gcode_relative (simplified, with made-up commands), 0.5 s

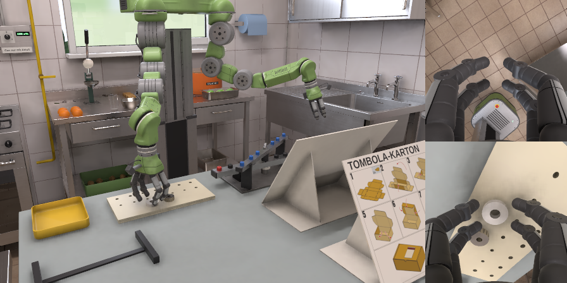R 522 -500 41, 0 0 -100, -94 -34 0, 44, tips 18 -30 147, 18 30 147, -18 30 147, -18 -30 147. L 470 506 137, 24 23 -94, 71 -70 1, 18, tips 18 17 146, 18 -17 147, -18 -17 147, -18 17 147. Base. Camera 1433 -992 554, -73 61 -31, 64 77 -1

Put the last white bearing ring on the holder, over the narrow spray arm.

T1 G91 G1 X-0.1 Y4.0 Z-16.6 A0.0 B0.0 C0.0 S26.2
T1 M100 (thumb) 0.0 6.0 -0.6
T1 M100 (index) 0.0 -8.4 -1.4
T1 M100 (middle) 0.0 -8.1 -1.4
T1 M100 (ring) 0.0 7.1 -1.5
